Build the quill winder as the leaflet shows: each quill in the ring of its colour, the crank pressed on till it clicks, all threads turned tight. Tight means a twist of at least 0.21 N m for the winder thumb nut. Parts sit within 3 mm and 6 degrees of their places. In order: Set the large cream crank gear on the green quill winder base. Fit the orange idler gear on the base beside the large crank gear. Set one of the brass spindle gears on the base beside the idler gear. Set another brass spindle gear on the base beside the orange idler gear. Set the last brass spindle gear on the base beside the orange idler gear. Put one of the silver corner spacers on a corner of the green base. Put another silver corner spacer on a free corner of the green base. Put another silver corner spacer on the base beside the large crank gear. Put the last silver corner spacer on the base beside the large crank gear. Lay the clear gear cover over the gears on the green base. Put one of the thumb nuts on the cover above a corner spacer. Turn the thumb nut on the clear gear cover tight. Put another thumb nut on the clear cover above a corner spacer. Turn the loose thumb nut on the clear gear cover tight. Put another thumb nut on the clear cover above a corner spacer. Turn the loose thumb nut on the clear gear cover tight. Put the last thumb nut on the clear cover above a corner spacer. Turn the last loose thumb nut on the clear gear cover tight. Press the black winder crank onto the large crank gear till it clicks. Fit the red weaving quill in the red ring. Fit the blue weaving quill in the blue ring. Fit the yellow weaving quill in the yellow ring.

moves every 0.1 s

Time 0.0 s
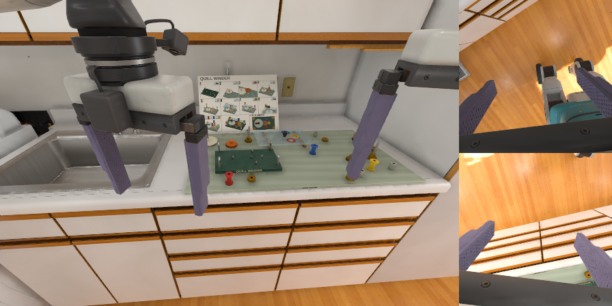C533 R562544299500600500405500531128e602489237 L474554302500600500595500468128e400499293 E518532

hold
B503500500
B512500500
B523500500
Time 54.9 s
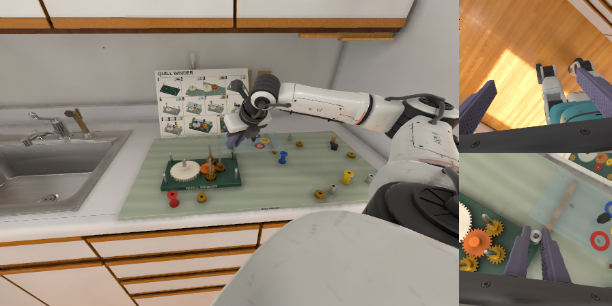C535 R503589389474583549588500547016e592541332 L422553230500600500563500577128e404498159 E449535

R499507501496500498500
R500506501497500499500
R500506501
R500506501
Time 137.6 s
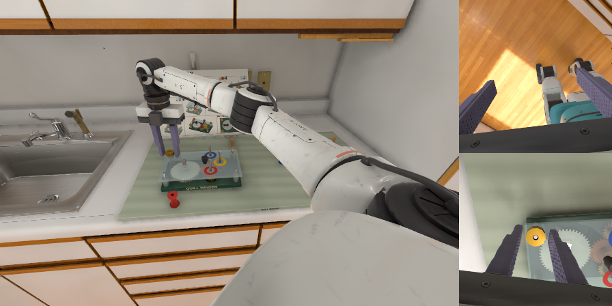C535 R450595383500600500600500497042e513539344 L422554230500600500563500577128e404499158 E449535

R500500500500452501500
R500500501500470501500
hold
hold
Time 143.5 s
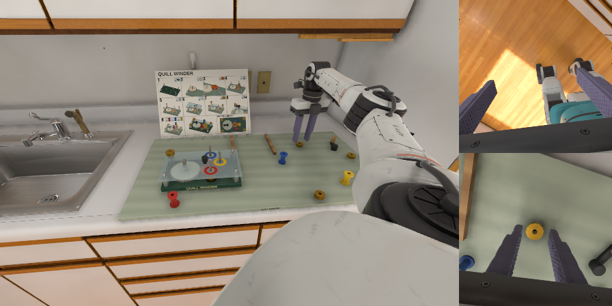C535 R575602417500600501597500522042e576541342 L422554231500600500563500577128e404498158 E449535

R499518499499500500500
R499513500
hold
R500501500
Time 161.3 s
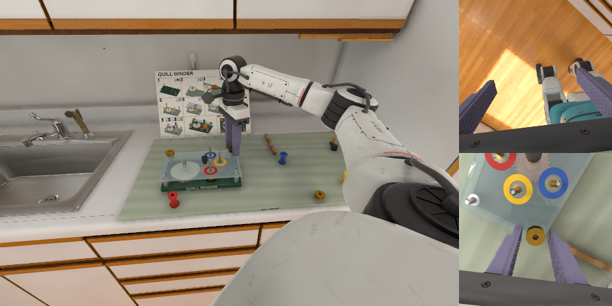C535 R504594388500600500450500587042e565541346 L422554230500600500563500577128e404498158 E449535

R500500500500448500500
R500500500500449500500e501497500 Le500500501
R500500500500449500500
R500500500500448500500
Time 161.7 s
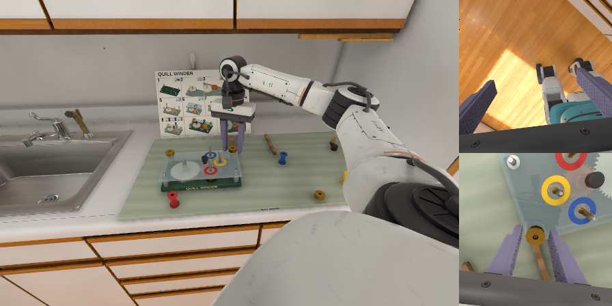C535 R504594388500600500403500526042e565540346 L422554230500600500563500577128e404498158 E449535

R500500500500448500500
R501500500500449500500
R501500500500452500500
R500500500500470500500
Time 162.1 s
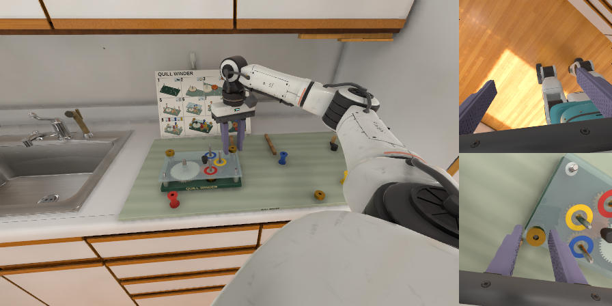C535 R504594388500600500413500451042e566540346 L422554230500600500563500577128e404498158 E449535

R500500500500490499500
hold
R499500500500500500500
hold
R500500500500500500460
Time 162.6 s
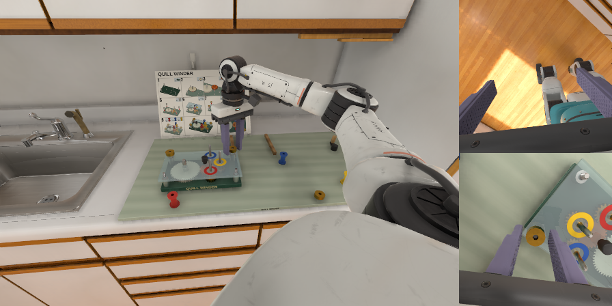C535 R504594388500600500417500444042e565540346 L422554230500600500563500577128e404498158 E449535

R500500500500500500460
R500500500500500500460
hold
hold
R500500500500500500490
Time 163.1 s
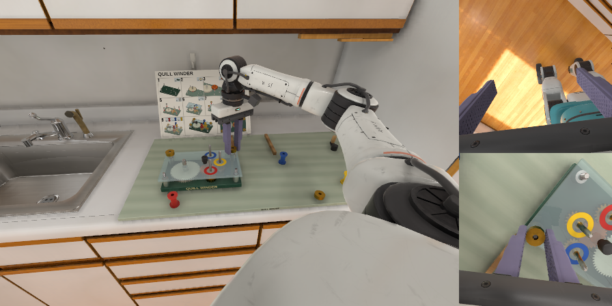C535 R504594388500600500417500444029e565540346 L422554230500600500563500577128e404498158 E449535

R500500500500504500490
R500500500500522500490
R500500500500541500500
R500500500500550500500e501498499
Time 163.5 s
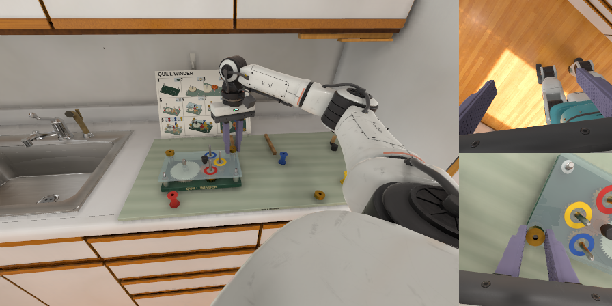C535 R504594388500600500404500473029e565541346 L422554230500600500563500577128e404498158 E449535

R500500500500552500500
R500500500500552500500
R500500500500551500500
R500500500500551500500
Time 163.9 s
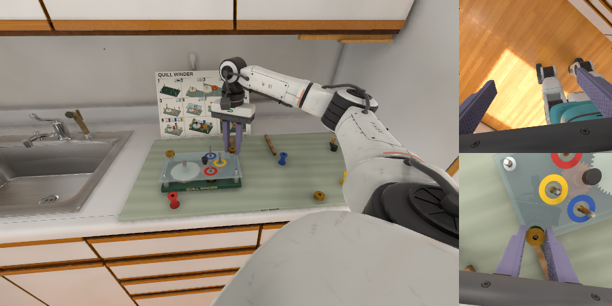C535 R504595388500600500408500540029e565541346 L422554230500600500563500577128e404498158 E449535

R500500500500552500500
R500500500500552500500
R500500500500552500500
R500500500500551500500e501497500 Le501500500
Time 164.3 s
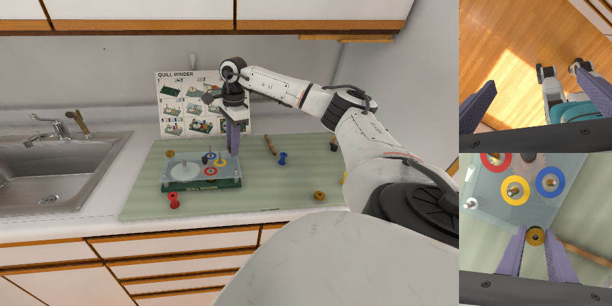C535 R504595388500600500473500596029e565542346 L422554230500600500563500577128e404498158 E449535

R500500500500551500500 Le499504501
R500500500500552500500
R500500500500552500500
R500500500500552500500
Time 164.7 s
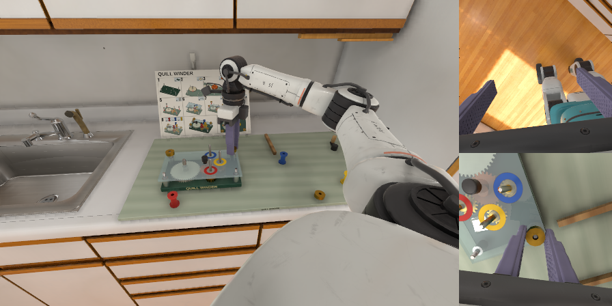C535 R504594388500600500540500592029e565540346 L422553230500600500563500577128e404499158 E449535

R500500500500552500500
R500500500500551500500
R500500500500551500500e500497500
R500500500500552500500
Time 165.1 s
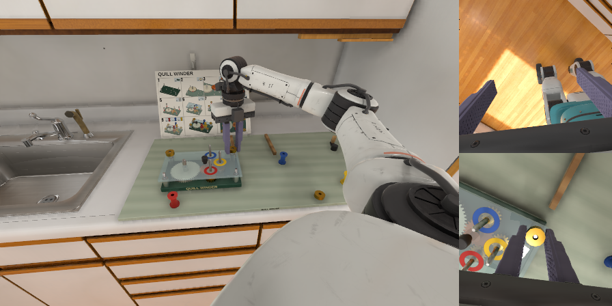C535 R504595388500600500596500527029e565541346 L422554230500600500563500577128e404499158 E449535

R500500500500552500500
R500500500500552500500
R500500500500552500500
R500500500500551500500
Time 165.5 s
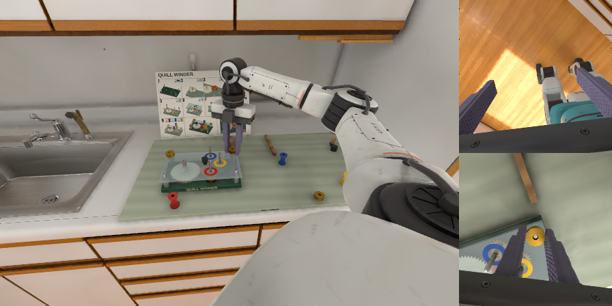C535 R504595388500600500587500451029e565542346 L422555230500600500563500577128e404499158 E449535

R500500500500551500500
R500500500500552500500
R500500500500552500500e500497500 Le501500500
R500500500500552500500
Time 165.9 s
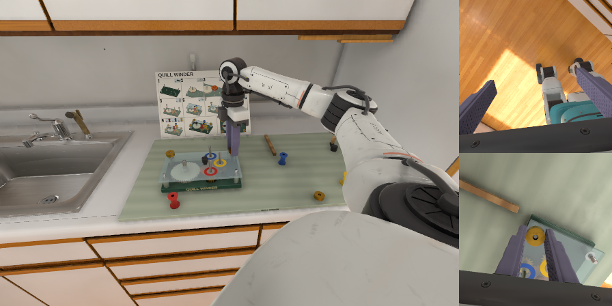C535 R504595388500600500536500407029e565541346 L422555230500600500563500577128e404499158 E449535

R500500500500548500500
R500500500500530500500
hold
hold
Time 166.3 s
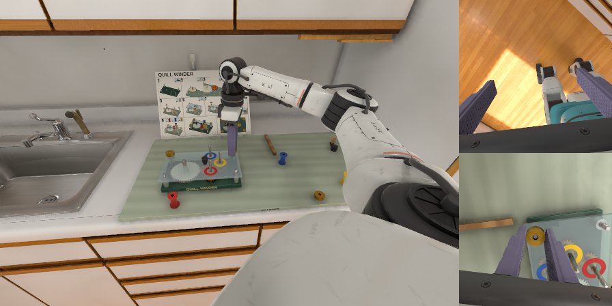C535 R504595388500600500481500402029e565541346 L422554230500600500563500577128e404499158 E449535

hold
R500500500500500500513
hold
hold
hold
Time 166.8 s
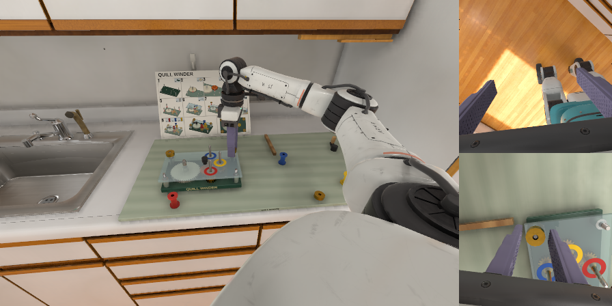C535 R504595388500600500481500402042e565541346 L422554230500600500563500577128e404499158 E449535

hold
hold
R500500500500488500500
R500500500500467500500
R500500500500453500500
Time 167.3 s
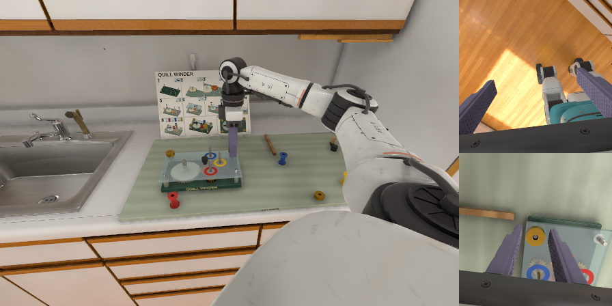C535 R504595388500600500514500401042e565541346 L422554230500600500563500577128e404499158 E449535

R500500500500449500500
R500500500500449500500
R500500500500449500500
R500500500500448500500
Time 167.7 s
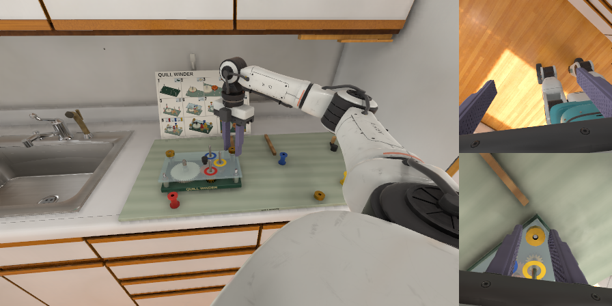C535 R504595388500600500573500432042e565541346 L422554230500600500563500577128e404499158 E449535

R500500500500448500500e501497500 Le501500500
R500500500500449500500
R500499500500449500500
R500500500500448500500
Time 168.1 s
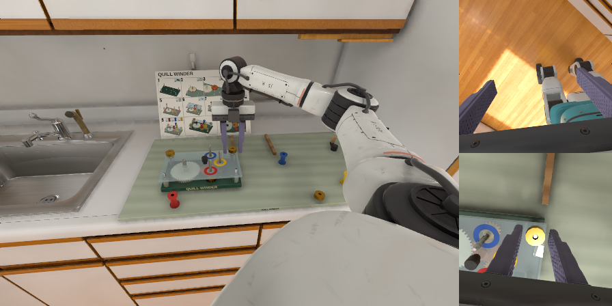C535 R504595388500600500599500513042e565540346 L422554230500600500563500577128e404498158 E449535

R500500500500448500500
R500500500500449500500
R500500500500449500500
R500500500500448500500
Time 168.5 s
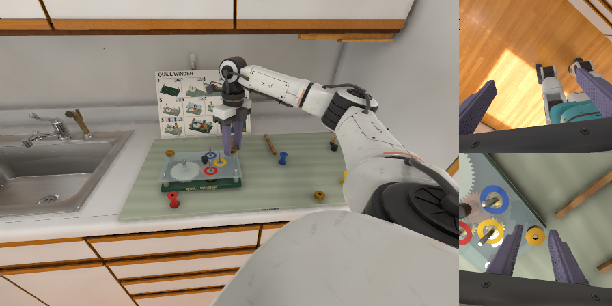C535 R504595388500600500568500573042e565541346 L422554231500600500563500577128e404498158 E449535

R500500500500448500500
R500500500500449500500e501497500 Le500501500
R500500500500449500500
R500500500500448500500
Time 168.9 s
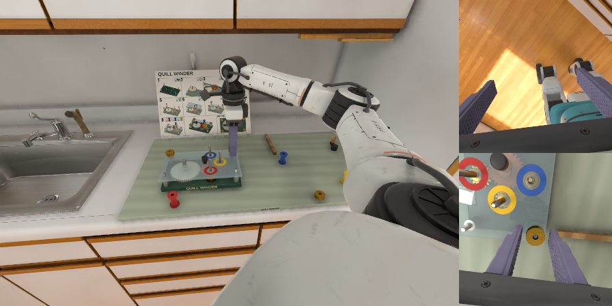C535 R504594388500600500487500599042e566540346 L422554230500600500563500577128e404498158 E449535

R500501500499448500500
R500500500499449500500
R500500500500449500500
R500500500500448500500
